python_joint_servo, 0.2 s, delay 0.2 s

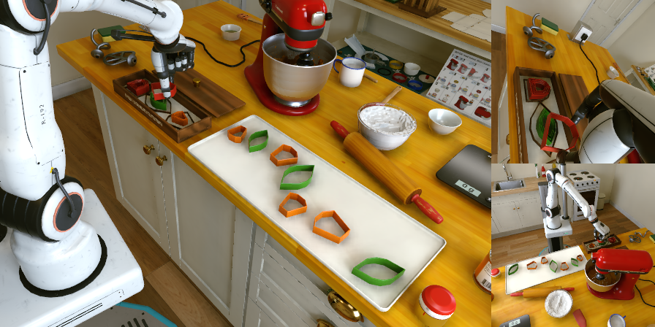R joints -33 6 114 16 32 -48, 500 363 1003, 1 -3 -100, 58 81 -2, 34, tips 22 28 176, 21 105 178, 9 63 92, -14 60 82, -31 59 74. Torso joints 501. Base. Camera 39 -600 1649, 47 58 -67, 81 -58 6
arm.servo_j([-0.584, 0.109, 1.986, 0.279, 0.562, -0.836])
arm.gripper.move(0.034)
arm.move_thumb(0.022, 0.028, 0.176)
arm.move_index(0.021, 0.105, 0.178)
arm.move_middle(0.009, 0.063, 0.092)
arm.move_ring(-0.014, 0.060, 0.082)
arm.move_little(-0.031, 0.059, 0.074)
torso.move(0.501)
base.move(0.000, 0.000, 0.000)

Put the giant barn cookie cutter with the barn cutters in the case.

arm.servo_j([-0.692, 0.330, 1.731, 0.434, 0.718, -1.208])
arm.gripper.move(0.019)
arm.move_thumb(0.022, 0.034, 0.176)
arm.move_index(0.022, 0.099, 0.177)
arm.move_middle(0.009, 0.064, 0.092)
arm.move_ring(-0.014, 0.059, 0.082)
arm.move_little(-0.030, 0.059, 0.074)
